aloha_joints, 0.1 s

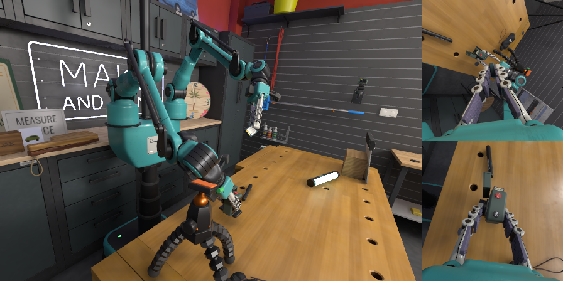R joints 15 73 131 39 98 80, 701 -198 81, 3 64 -77, 100 -5 -1, 42. L joints -8 35 118 34 69 53, 688 -54 325, 27 -57 -78, 69 -45 57, 12. Torso joints 341. Camera 950 -692 450, -55 79 -28, 80 59 8
[-0.144, 0.605, 2.057, 0.598, 1.212, 0.920, 0.10, 0.270, 1.267, 2.284, 0.684, 1.714, 1.399, 0.36, 0.341]

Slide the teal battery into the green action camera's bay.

[-0.144, 0.606, 2.058, 0.599, 1.211, 0.920, 0.00, 0.271, 1.237, 2.263, 0.687, 1.716, 1.399, 0.28, 0.341]
